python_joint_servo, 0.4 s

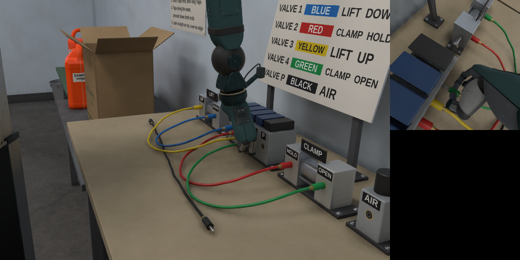R joints -24 81 92 -3 97, 489 226 40, -5 63 -77, 33 -72 -61, 2, tips 19 34 106, 20 57 108, 7 46 62. Torso joints 935. Base. Camera 442 -747 406, -7 95 -32, 100 8 1
arm.servo_j([-0.420, 1.412, 1.600, -0.046, 1.700])
arm.gripper.move(0.002)
arm.move_thumb(0.019, 0.034, 0.106)
arm.move_index(0.020, 0.057, 0.108)
arm.move_middle(0.007, 0.046, 0.062)
torso.move(0.935)
base.move(0.000, 0.000, 0.000)

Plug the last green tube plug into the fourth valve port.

arm.servo_j([-0.419, 1.416, 1.575, -0.027, 1.695])
arm.gripper.move(0.001)
arm.move_thumb(0.020, 0.043, 0.102)
arm.move_index(0.021, 0.047, 0.103)
